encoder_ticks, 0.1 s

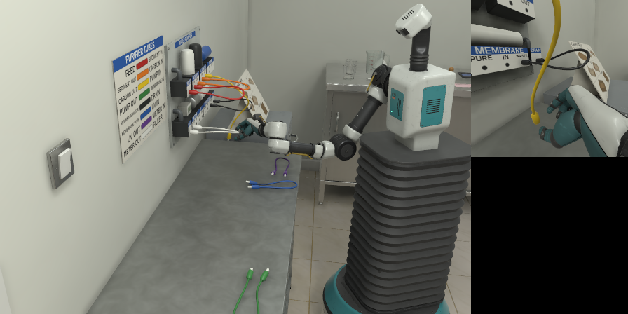R joints 29 1 78 -66 -66 114, 620 -378 918, 70 -36 -61, -14 -92 37, 17, tips 15 25 124, 15 69 125, 7 44 74, -10 40 66, -21 39 59. Torso joints 296. Base. Camera 1102 1525 1668, -22 -89 -40, -97 24 0
2381,2059,2933,1299,1300,3349,17,15,25,124,15,69,125,7,44,74,-10,40,66,-21,39,59,296,0,0,2048

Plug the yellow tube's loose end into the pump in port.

2417,2064,2876,1294,1312,3373,17,15,25,124,15,69,125,7,44,74,-10,40,66,-21,40,60,296,0,0,2048
